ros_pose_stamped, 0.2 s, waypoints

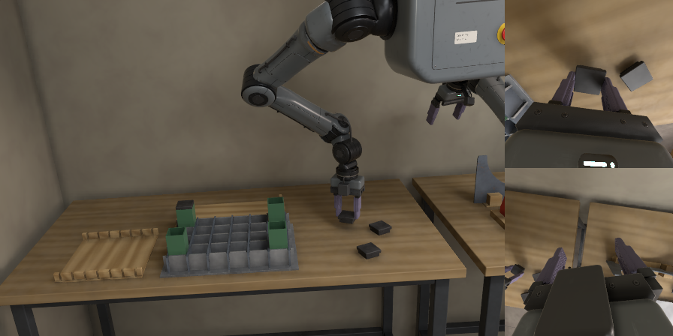R 408 -210 290, 43 4 -90, 15 -99 2, 94. L 276 174 55, 0 0 -100, -61 -80 0, 50. Base. Camera -1074 647 742, 93 -13 -34, -16 -98 -8
right_pose: {position: {x: 0.4077, y: -0.2098, z: 0.2904}, orientation: {x: -0.972, y: -0.074, z: -0.223, w: 0.005}}
right_gripper: {position: 0.0940}
left_pose: {position: {x: 0.2761, y: 0.1740, z: 0.0547}, orientation: {x: 0.947, y: -0.320, z: 0.002, w: 0.001}}
left_gripper: {position: 0.0496}
base: {forward: 0.0000, left: 0.0000, turn_left: 0.000}

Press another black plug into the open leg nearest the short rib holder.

right_pose: {position: {x: 0.4076, y: -0.2093, z: 0.2902}, orientation: {x: -0.972, y: -0.074, z: -0.223, w: 0.005}}
left_pose: {position: {x: 0.2713, y: 0.2077, z: 0.0778}, orientation: {x: 0.953, y: -0.304, z: 0.002, w: 0.000}}
left_gripper: {position: 0.0396}
